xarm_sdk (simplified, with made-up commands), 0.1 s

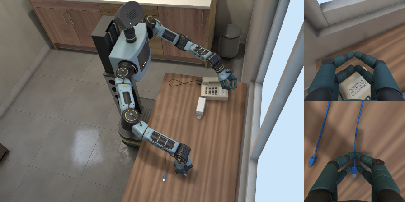R 471 -555 27, -3 4 -100, 80 60 0, 0, tips 19 -5 132, 19 8 132, -19 13 131, -19 -14 131. L 669 1 104, 63 -31 -71, -45 -89 -1, 0, tips 19 8 129, 19 -7 129, -19 -7 129, -19 8 129. Base. Camera 636 -1091 1422, -27 54 -80, 95 28 -13
right.set_servo_cartesian([470.8, -555.3, 27.3, -180.0, -3.2, 126.7])
right.set_gripper_position(0)
right.move_thumb(18.6, -5.5, 132.4)
right.move_index(18.6, 8.1, 132.4)
right.move_middle(-18.6, 13.4, 130.9)
right.move_ring(-18.6, -14.4, 131.2)
left.set_servo_cartesian([669.4, 0.8, 104.0, -179.5, -44.8, -27.0])
left.set_gripper_position(0)
left.move_thumb(18.6, 7.9, 129.5)
left.move_index(18.6, -7.0, 128.5)
left.move_middle(-18.6, -6.7, 128.6)
left.move_ring(-18.6, 8.2, 128.6)
base.move(0.0, 0.0, 0.0)

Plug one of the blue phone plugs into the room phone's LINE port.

right.set_servo_cartesian([470.3, -554.5, 54.2, -180.0, -3.2, 126.7])
right.move_thumb(18.6, -1.5, 131.4)
right.move_index(18.6, 2.1, 131.4)
right.move_middle(-18.6, 12.5, 130.6)
right.move_ring(-18.6, -13.2, 130.9)
left.set_servo_cartesian([668.7, 1.6, 104.4, -179.6, -44.9, -26.8])
left.move_thumb(18.6, -14.1, 115.5)
left.move_index(18.6, 22.9, 106.5)
left.move_middle(-18.6, 23.3, 106.6)
left.move_ring(-18.6, -21.8, 106.6)
base.move(-0.2, 0.3, 0.0)
